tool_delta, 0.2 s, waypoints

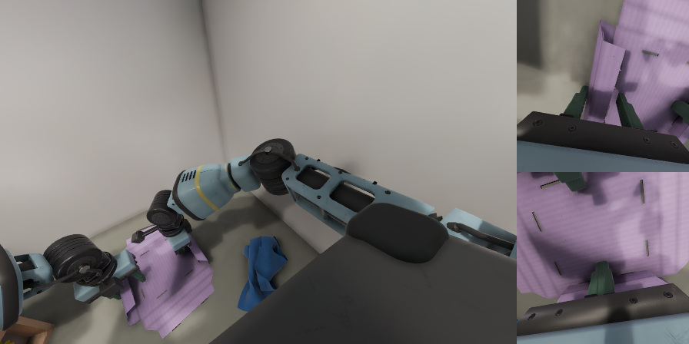R -258 568 269, -8 100 -6, -67 -1 74, 0. L -367 565 162, 3 100 4, 74 -5 67, 51. Base. Camera 583, 0 65 76, 100 0 0

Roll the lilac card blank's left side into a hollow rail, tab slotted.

R498500517500501500500 L502505489487500500499 B500500500
